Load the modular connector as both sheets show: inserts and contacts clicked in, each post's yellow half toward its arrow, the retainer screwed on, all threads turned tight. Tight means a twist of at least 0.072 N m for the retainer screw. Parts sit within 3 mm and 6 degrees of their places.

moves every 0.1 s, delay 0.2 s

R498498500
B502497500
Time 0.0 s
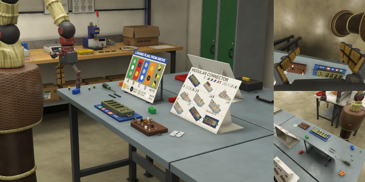C515 R417620713500600500427500568132e361474757

B509490500
B517480500
B526469500
R505501501 B533461500
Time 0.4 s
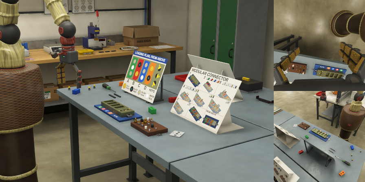C515 R419620712501600500427501568132e363474757

B538455500
B541451500
B542449499
B541450499
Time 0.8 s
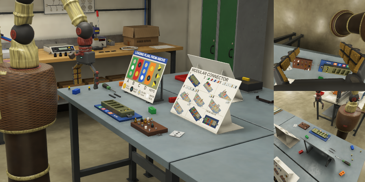C515 R442620711500600500427500568132e383474755

B538454500
B533460500
B527468500
B519478500
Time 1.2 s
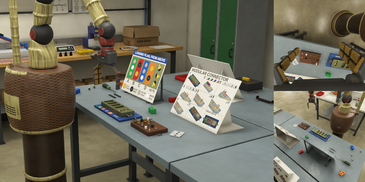C515 R468620709500600500427500568132e408474754

B510489500
hold
hold
hold
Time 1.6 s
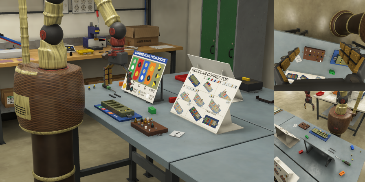C515 R478620709500600500427500568132e420473753

hold
hold
hold
hold
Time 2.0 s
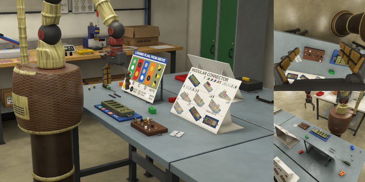C515 R477620709500600500427500568132e421474753

hold
hold
hold
R502501505500501500460
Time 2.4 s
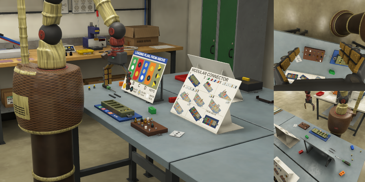C515 R477620709500600500427500568132e421474753

R505505512500501500460
R511510524500502500460
R516514534500504500500
R520518542500505500460
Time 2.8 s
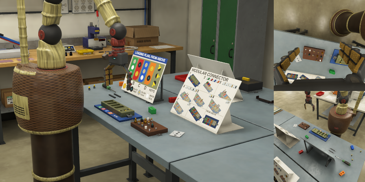C515 R479622712500600500428500569130e422474754

R522520546500506499460
R522522548500507499465
R522522548501507499500
R523521547501507499500
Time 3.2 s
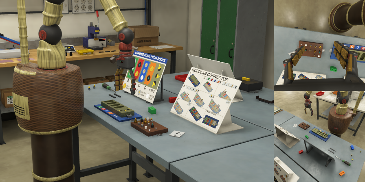C515 R488630729500600499434501575098e430477759

R523521547501508499500
R523522547501508499500
R522522547501508500500
R523521547500508499500
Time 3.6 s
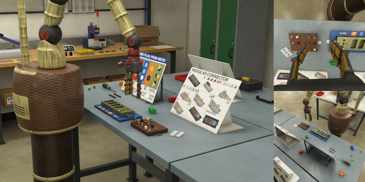C515 R498640749500600499443500582077e440483766

R523521548500508499500
R523521548501507499500
R523521547501507499500
R523521547501507499500
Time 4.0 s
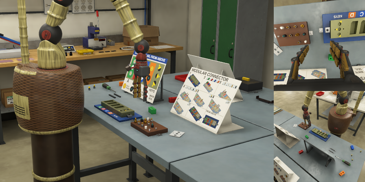C515 R507649769499600499452501588077e450490776

R523520547501507499500
R522519544501506499500
R519517539501505499500
R513512528501503499500
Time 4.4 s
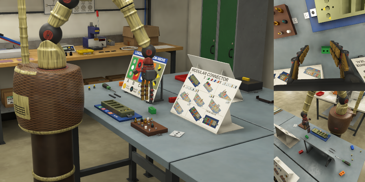C515 R517659788499600499461501592077e460500787

R508506517501502499500
R503501507
hold
hold
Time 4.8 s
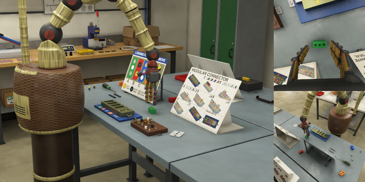C515 R522664799499600499465500594077e465506794

hold
hold
hold
hold
R498497500
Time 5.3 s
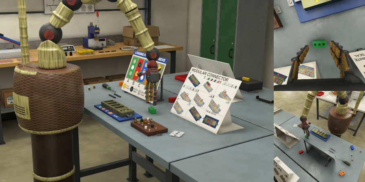C515 R522664799500600500465500594077e465506794

hold
R498497500
hold
hold
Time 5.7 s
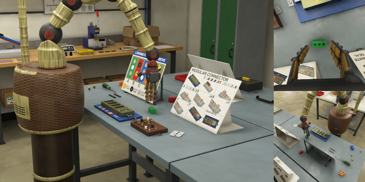C515 R522664799500600500465500594076e464506794

R499503500
R499508501
R499514501500499500500
R499517500
R499516500
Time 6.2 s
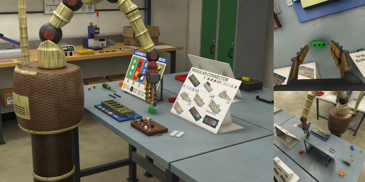C515 R522666799500600500465500594077e465508795

R499512500
hold
hold
hold
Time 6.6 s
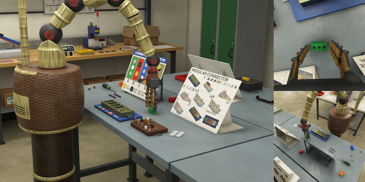C515 R523673799500600500465500593077e468513795

hold
R499499500500500500470
hold
hold
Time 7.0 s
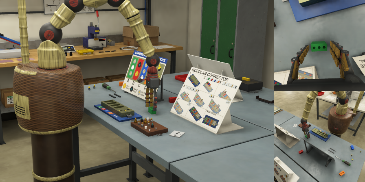C515 R523673799500600500465500593076e468513795

hold
hold
hold
hold
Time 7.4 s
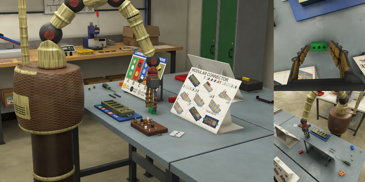C515 R523673799500600500465500593071e468513795

hold
hold
hold
hold
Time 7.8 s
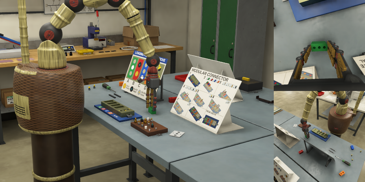C515 R523673799500600500465500593058e468513795

hold
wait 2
R498496500
R498493500
R498487500500497499500
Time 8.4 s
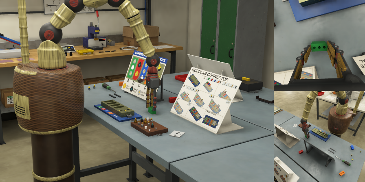C515 R523673799500600500465500593057e468513795

R497481500500493499500
R490472503500488500500
R480467507500484501500
R469472512500476500500
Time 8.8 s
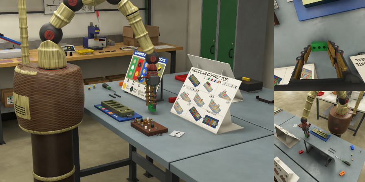C515 R522668800501600500458500591057e466510795

R460482516500470500500
R452489519500467501500
R450490520500467501500
R448490520500467501500
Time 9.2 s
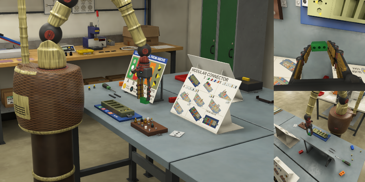C515 R509658805501600500429501570057e457498797

R448489519501467501500
R448489519501467501500
R449490519501467501500
R448490520500468501500
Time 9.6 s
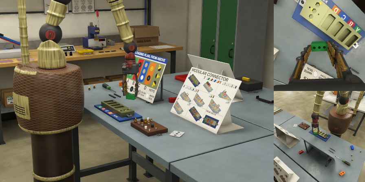C515 R488654813501600500404501530057e447490803

R449490520500469501500
R451492519500469501500
R455497517501470501500
R468511512501474501500
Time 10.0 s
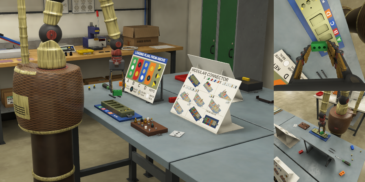C515 R467651821501600499401501484057e435483808

R482526507501480501500
R494527502501487501500
R499518500500493500500
R500507499
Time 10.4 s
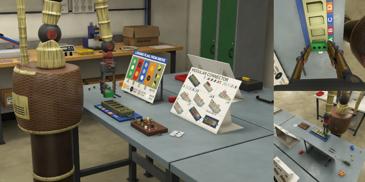C515 R455658825500600500413500451057e433485814

hold
hold
hold
hold
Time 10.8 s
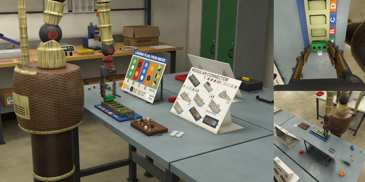C515 R455661825500600500414500448057e436489816

R500500499
R500502499501499500500
R499503499
R499503499
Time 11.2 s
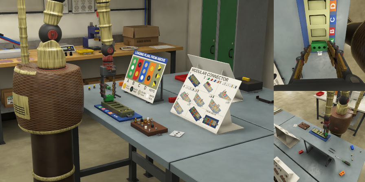C515 R455661825500600500415500448057e436489816

R499504499
R499504500
R499504500
R498505500
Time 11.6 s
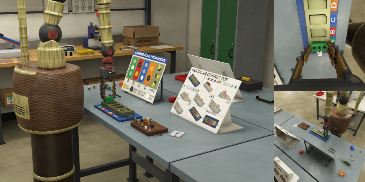C515 R456663825500600501415501447057e438491816

R498505500
R499504500
R499504500
R499503500
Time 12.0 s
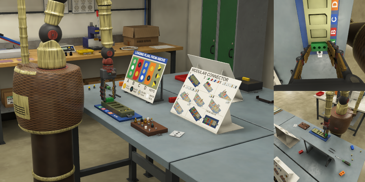C515 R456666825500600500415501447057e439493817

R498504500
R498504500
R498506500
R498508500
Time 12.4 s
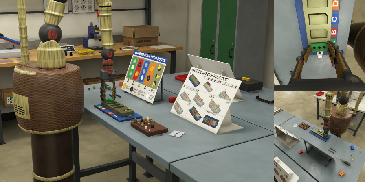C515 R456667825500600500415501447057e440495817

hold
R499499500
hold
hold
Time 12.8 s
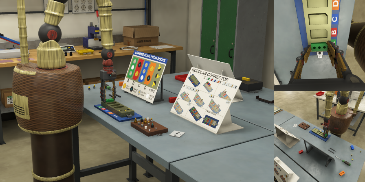C515 R456667825500600500415501447057e441495818

hold
hold
hold
hold
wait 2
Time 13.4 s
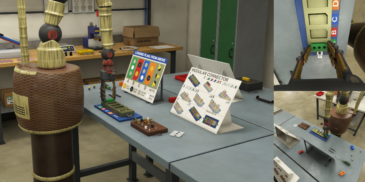C515 R456667825500600500415501447057e440495817

hold
R499499500500500500510
hold
hold
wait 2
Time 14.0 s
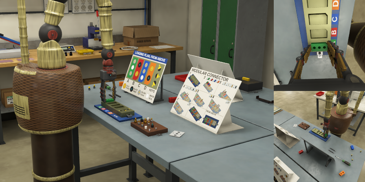C515 R456667825500600500415501447057e440495817

R499498499
hold
hold
hold
hold
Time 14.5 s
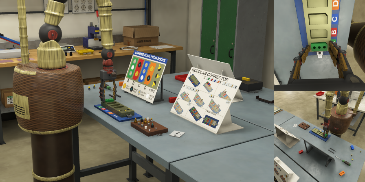C515 R456667825500600500415500447067e440495817

hold
R499499499
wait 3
R499494499
R499488499500500500509
R499480500
R498472500
R499460500500501500500
